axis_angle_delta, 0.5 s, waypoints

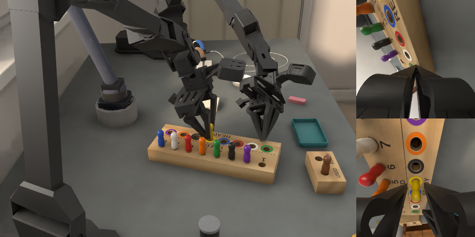R 242 -121 53, 33 -6 -94, 16 99 -1, 28. L 355 -117 42, 4 -82 -57, 50 51 -70, 0. Camera 294 -779 494, -15 84 -53, 99 14 -5

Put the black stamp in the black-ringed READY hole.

right position: 2.3 -2.8 5.3; rotation: 0.30 0.76 -0.58 2.2
left position: 0.0 0.0 0.0; rotation: -0.67 0.74 0.01 0.1
